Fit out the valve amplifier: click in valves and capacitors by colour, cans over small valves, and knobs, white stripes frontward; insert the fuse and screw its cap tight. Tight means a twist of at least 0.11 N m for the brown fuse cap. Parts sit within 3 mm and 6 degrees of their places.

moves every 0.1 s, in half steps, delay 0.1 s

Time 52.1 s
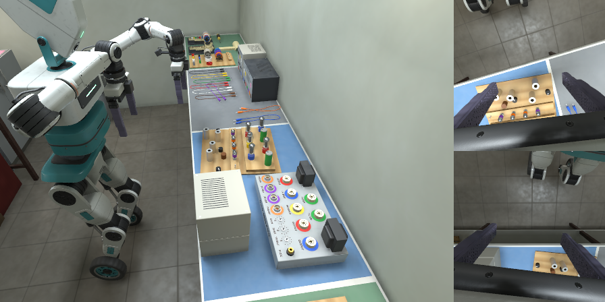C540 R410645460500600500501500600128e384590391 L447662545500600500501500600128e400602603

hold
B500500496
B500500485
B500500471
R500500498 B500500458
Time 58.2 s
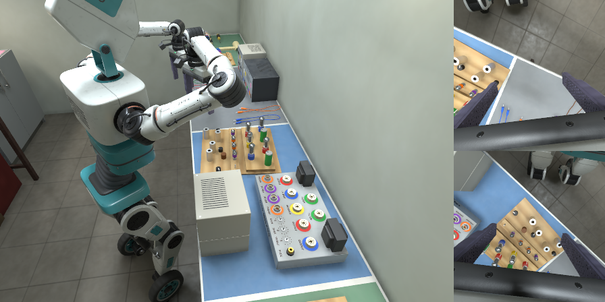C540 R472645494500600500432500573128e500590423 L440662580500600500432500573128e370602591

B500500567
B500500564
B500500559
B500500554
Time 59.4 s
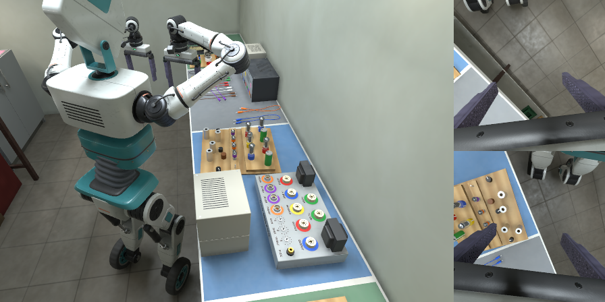C540 R453645528500600500408500539128e508590478 L388662594500600500408500538128e317602573

hold
hold
hold
hold
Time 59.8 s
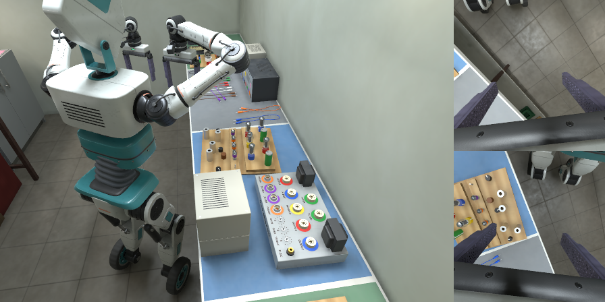C540 R452645528500600500407500538128e507590479 L387662594500600500407500537128e316602572

hold
R498500499
R493502497499502504500
R484506493496506509500
R475510489493512514500
R464512486490516519500
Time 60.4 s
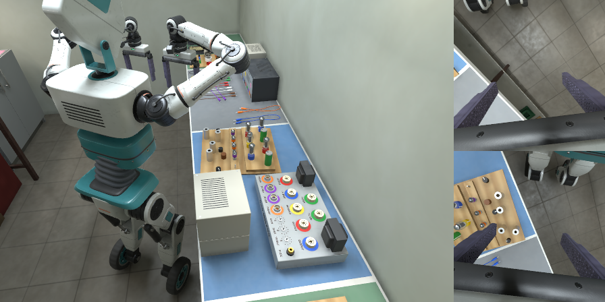C540 R450645528497600499408497540128e508591479 L387662594500600500407500537128e316602572

R453510482488520526500e507508494
R444508478483524531500e507510494
R435502476477530534500e509516496
R426496474474536539500e511520495
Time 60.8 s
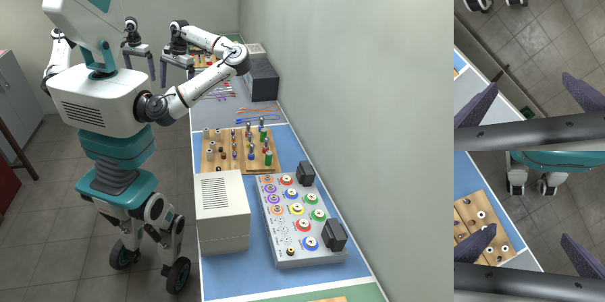C540 R442647525481598492415488551128e509593479 L387662594500600500407500537128e316602572

R421486478469540542500e515522492
R417474480461546546500e514524491
R417462489454552548500e514528491
R420448500446556550500e514530491
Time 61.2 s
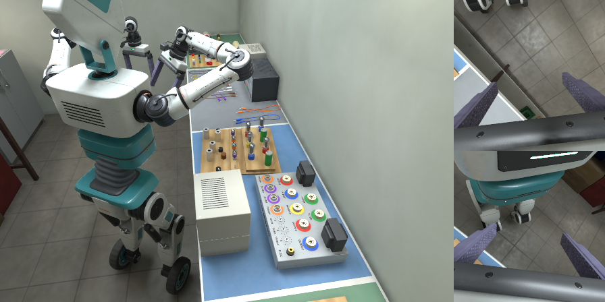C540 R424644519446582481443481580128e512597477 L387662594500600500407500537128e316602572

R428436515436560552500e514530489
R440426533428564552500
R455422552418564552500
R476424573410566554500e515536484
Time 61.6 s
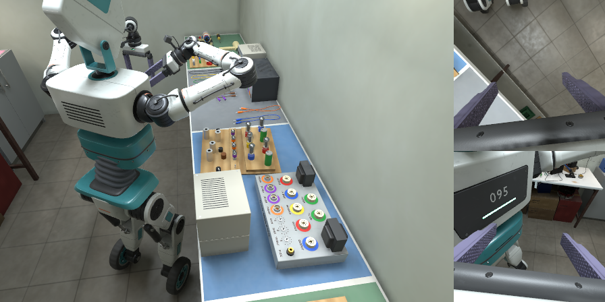C540 R408631522412546484488512599128e515603475 L387662594500600500407500537128e316602572

R500434597402566556500e514534480
R525452613392566558500e513532476
R550478626385564560500e512532474
R576506632381564563500
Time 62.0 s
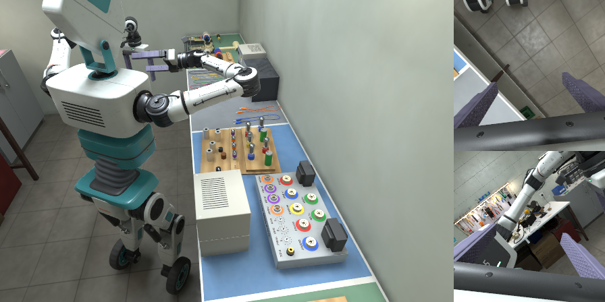C540 R407617542401504515512577562128e518610471 L387662594500600500407500537128e316602572

R599524635382564565500
R618528628388564567500
R631528611399564569500
R637536587405564569500
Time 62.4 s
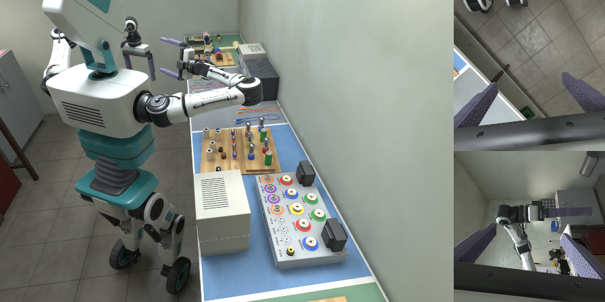C540 R427621571422494562476595479128e520616466 L387662594500600500407500537128e316602572

R637552558406562573500
R631568531409560577500e504510464
R618580505413558576500e502504467
R605590482420558570500e500510473
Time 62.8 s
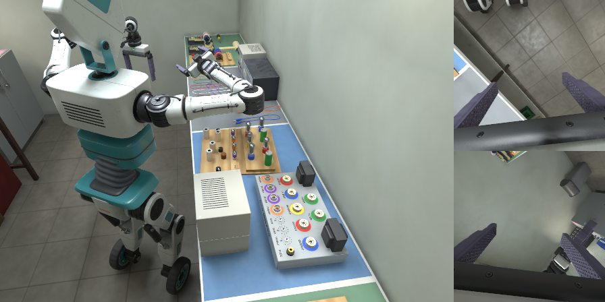C540 R456633584456517588419536453128e521620458 L387662594500600500407500537128e316602572

R594602464424558561500e501514477
R588602453430558551500e500512484
R583598442435560546500e500506484
R576592431439562539500e501506485
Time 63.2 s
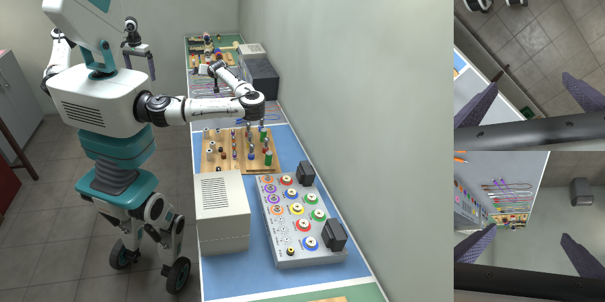C540 R477654578479552583404474492128e521622453 L387662594500600500407500537128e316602572

R568582420442560534500e500510492
R558572413446558531500
R548562409449558526500
R542552408454556521500
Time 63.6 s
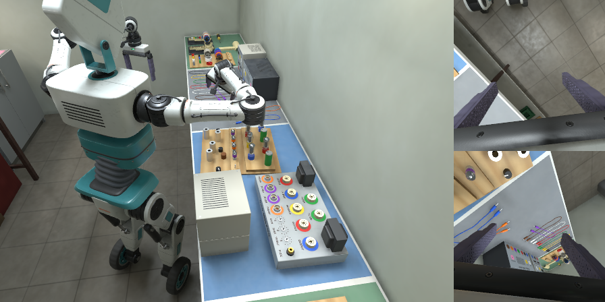C540 R492672561493580560424457548128e521624449 L387662594500600500407500537128e316602572

R534540410457552518500
R529532413460548515500
R524524418463544511500e501508496
R519516424467538508500e501510496
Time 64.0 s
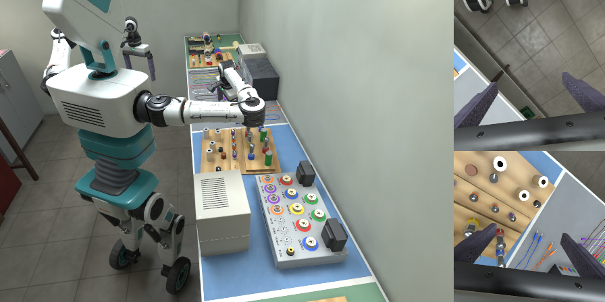C540 R499680543498593536453468582128e521624447 L387662594500600500407500537128e316602572

R515512431470534505500
R513506440474530504500
R510504448478526503500
R506502457484520502500
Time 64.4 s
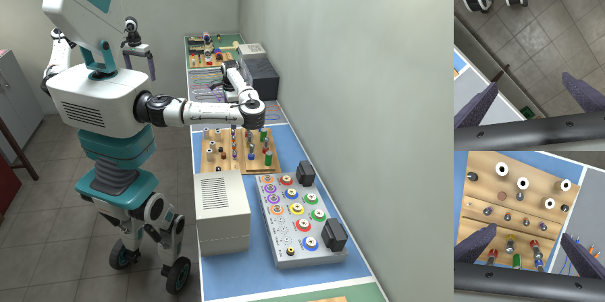C540 R503684525500599511483489598128e521625445 L387662594500600500407500537128e316602572

R505500468488514501500
R503500479492510500500
R502500489494506499500
hold
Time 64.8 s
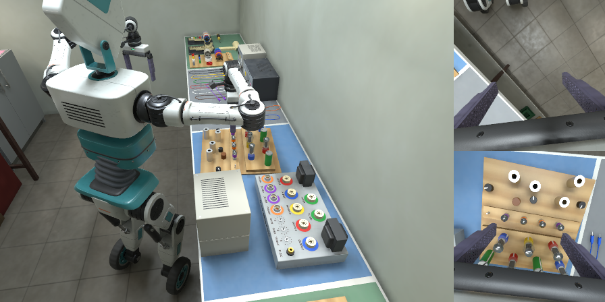C540 R505684518500600501495499600128e520625444 L387662594500600500407500537128e316602572

hold
R502502500
R505512495
R508526490
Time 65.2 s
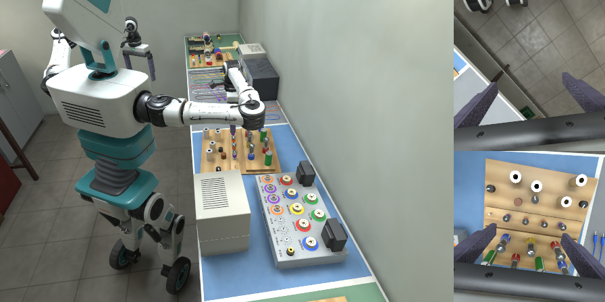C540 R505684518500600500496500600128e520625445 L387662594500600500407500537128e316602572

R509550488
R509572488502502500500
R506580492
R505578495500502500460
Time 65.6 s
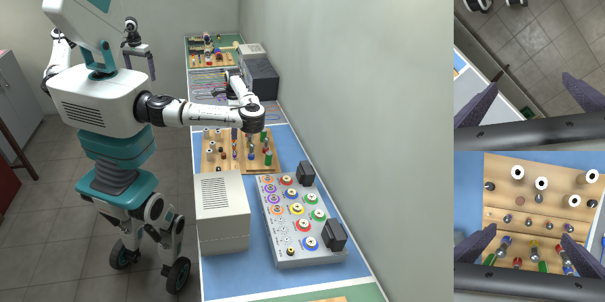C540 R507694515500600500496500600128e520627441 L387662594500600500407500537128e316602572

R503562497500502500460
R500544500500502500460
R500522500
R500508500500500500460
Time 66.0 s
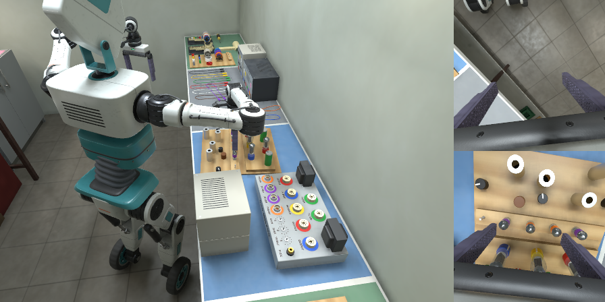C540 R507708514500600500498500600122e520629441 L387662594500600500407500537128e316602572

R500500500502500500460
R500500500500500500460
R500500500500500500460
R500500502500500500473
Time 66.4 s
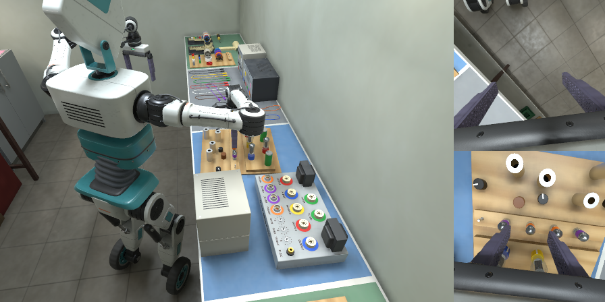C540 R507709514500600500498500600073e520630441 L387662594500600500407500537128e316602572

hold
hold
R500512502
R500526502
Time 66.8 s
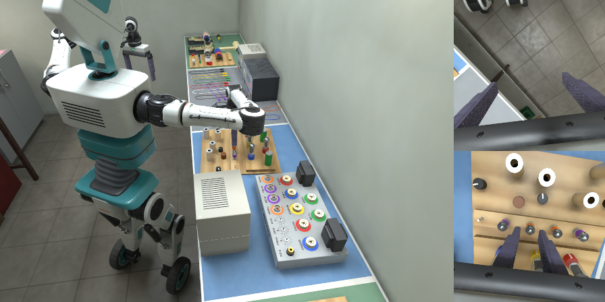C540 R507709514500600500498500600035e520630441 L387662594500600500407500537128e316602572

R500540502
R499544502
R500538500
R500530500
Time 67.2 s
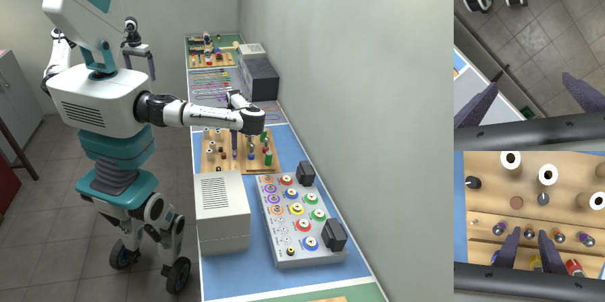C540 R507717515500600500498500600035e520631443 L387662594500600500407500537128e316602572

R500516500
hold
R500500500
R500500500500500500464
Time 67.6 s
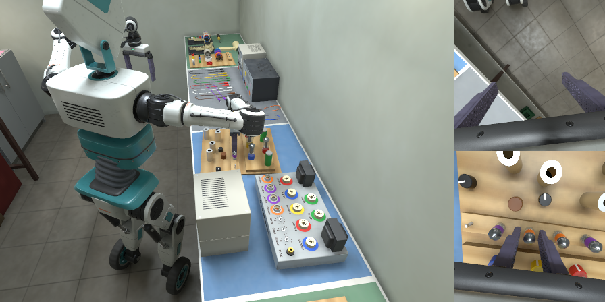C540 R508721515500600500498500600035e520632444 L387662594500600500407500537128e316602572

hold
hold
hold
hold
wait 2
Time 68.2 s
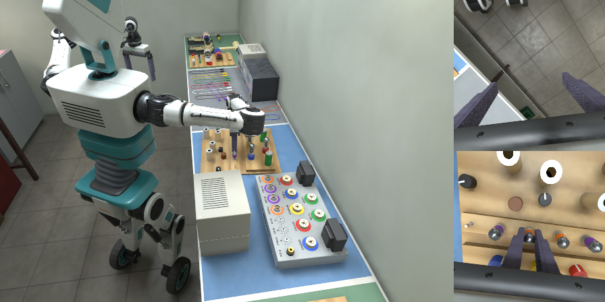C540 R508721515500600500498500600019e520632444 L387662594500600500407500537128e316602572

hold
R500478500
R500456498
R504442489
R509438475
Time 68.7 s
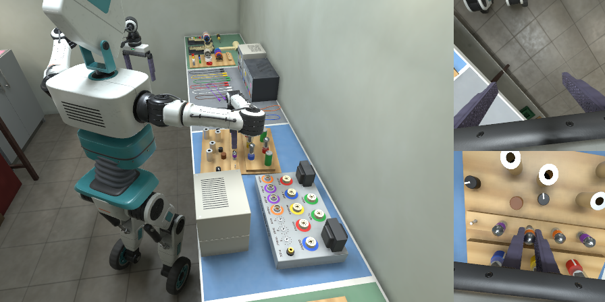C540 R508715515500600500498500600019e520631443 L387662594500600500407500537128e316602572

R519440457500498500500
R524448437
R530458419
R534468410498498500500
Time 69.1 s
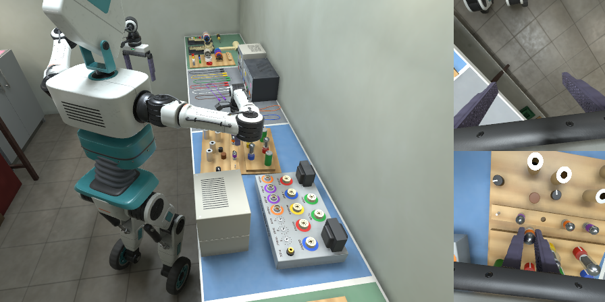C540 R511703506500600501497499600019e517628431 L387662594500600500407500537128e316602572

R537476403
R538482401498498500500e448492411
R538486399500498500500
R538488401500498500500
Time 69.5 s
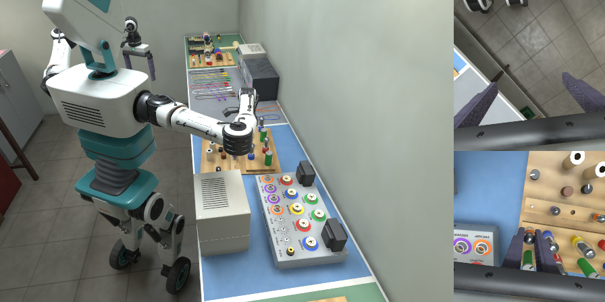C540 R520697482500600501495499600019e507624411 L387662594500600500407500537128e316602572

R540486400498498500500
R540486400498496499500
R540486398
R538488399e445496459
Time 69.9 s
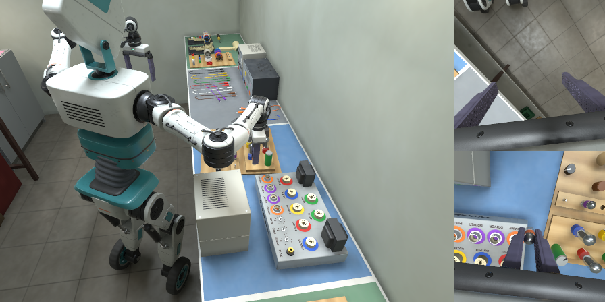C540 R528695463500600501493499600019e494622396 L387662594500600500407500537128e316602572

R538488399498498500500e451502466
R540486400e462502476
R540486400500498500500
R538490401500496498500
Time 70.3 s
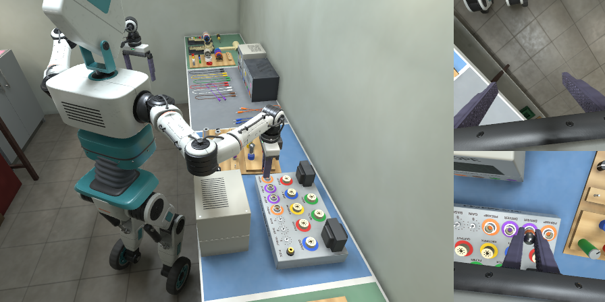C540 R537691438499600501492499600019e483622388 L387662594500600500407500537128e316602572

R535498405
R533508414498498499500
R526526436
R515540459
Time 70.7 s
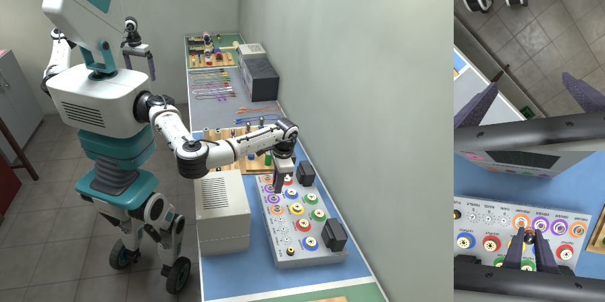C540 R545692419500600501490499599019e477621385 L387662594500600500407500537128e316602572

R508544482e502520500
R503540495
R500526502
hold
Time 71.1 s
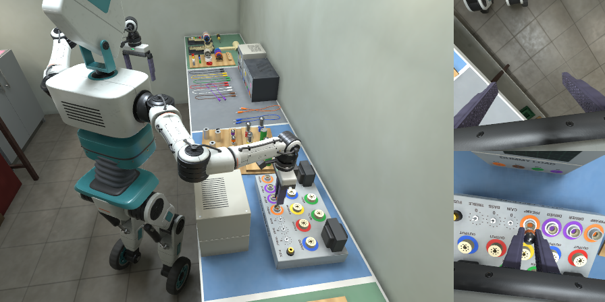C540 R546701415500600500490500599019e478625385 L387662594500600500407500537128e316602572

R500500500
hold
R500502500
R500512502
R500522502
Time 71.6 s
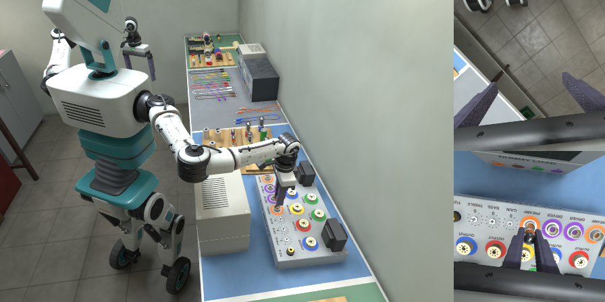C540 R546702415500600500490500600019e478625385 L387662594500600500407500537128e316602572

R500522502
R500518502
R500514500
R500512500
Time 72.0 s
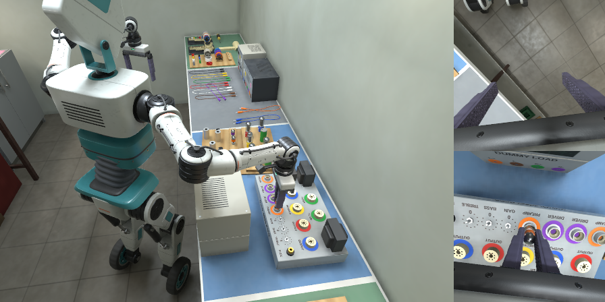C540 R546706416500600500490500600019e478626385 L387662594500600500407500537128e316602572

R500508500
hold
hold
R500508500
R500514500
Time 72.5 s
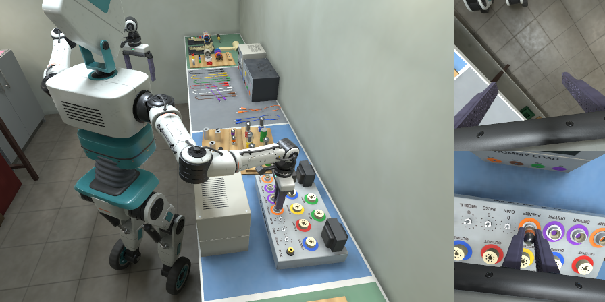C540 R546707415500600500490500599019e478626386 L387662594500600500407500537128e316602572

R500518500
R500522500
hold
hold
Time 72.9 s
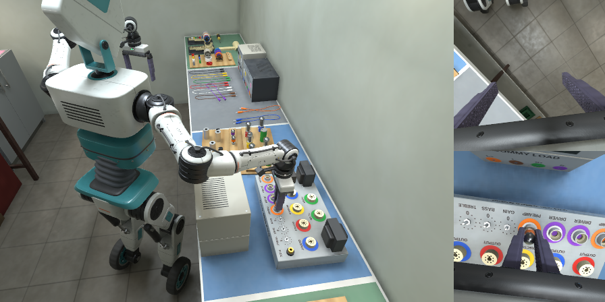C540 R546709415501600500490500600019e479627386 L387662594500600500407500537128e316602572

R500506500
R500498500
R498496500
hold
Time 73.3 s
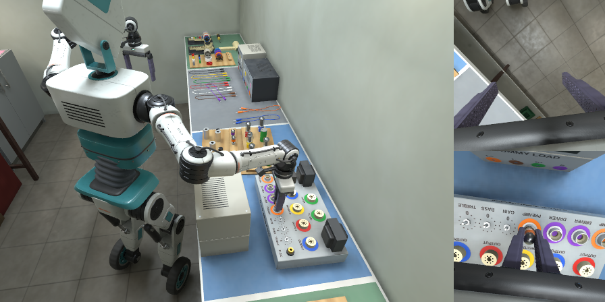C540 R546709415500600500490500599019e479627386 L387662594500600500407500537128e316602572

hold
R500496500500500502510
R500496500500500502509
hold
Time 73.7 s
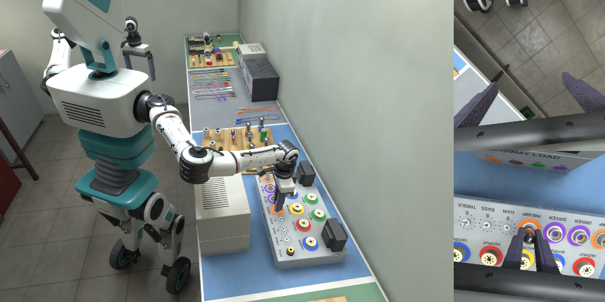C540 R546709415500600500490500599019e479627386 L387662594500600500407500537128e316602572

hold
R498496500
R500480500
R500458500
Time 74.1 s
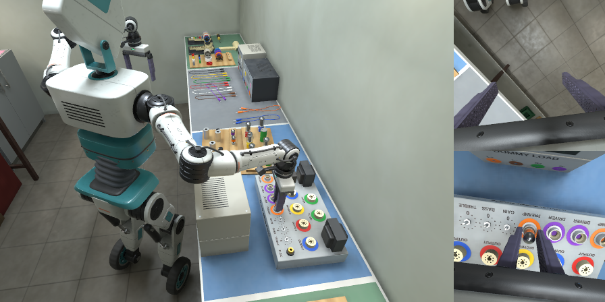C540 R546708416500600500490500599028e479626386 L387662594500600500407500537128e316602572

R498440500
R495434505e493486497
R489444523e496488499
R483458541e502492501
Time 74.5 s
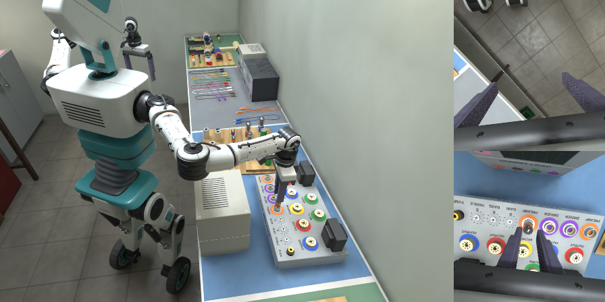C540 R546696416500600500490500600028e477623385 L387662594500600500407500537128e316602572

R472474566500502500500
R462488585500502500503
R457500596500502500500
R456506601500502502505
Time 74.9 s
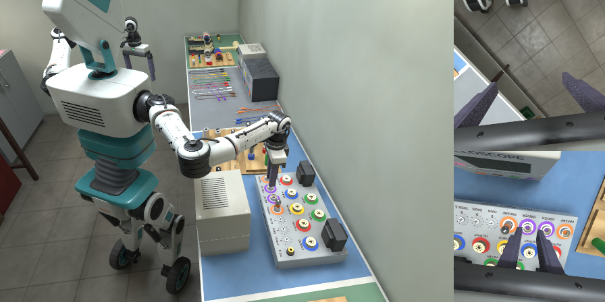C540 R540690429500600500491500600028e478621386 L387662594500600500407500537128e316602572

R456508601500504502500e535504518
R455508599502504501507e541506525
R455508599e549508534
R456508601500502500500
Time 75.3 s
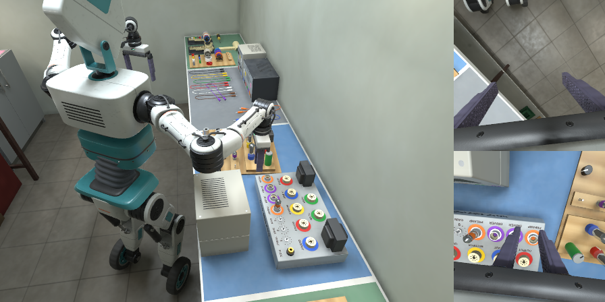C540 R529692454500600500494500600035e486621390 L387662594500600500407500537128e316602572

R456508601500504500500
R455508599
R455508599502502501500
R455510599502502501500
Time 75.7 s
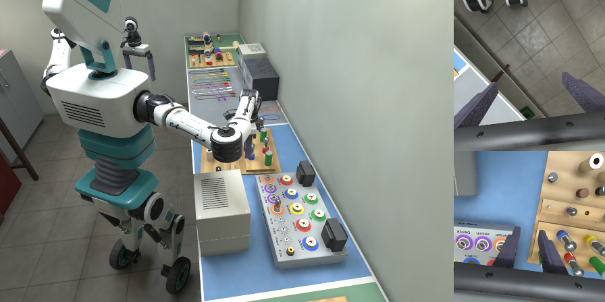C540 R519693476500600499495501600035e499622401 L387662594500600500407500537128e316602572

R458518594502504500500
R460528583
R468542565
R478552544
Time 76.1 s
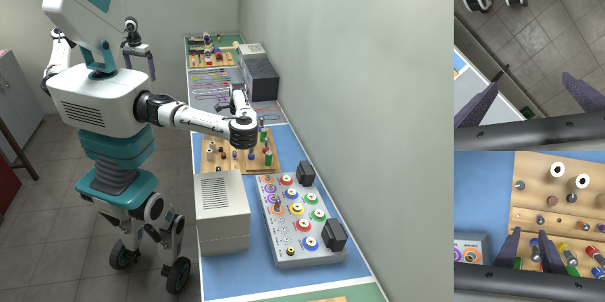C540 R510698495501600500497500600035e512624418 L387662594500600501407500537128e316602572

R489552523
R496544507
R500526502
R500508500
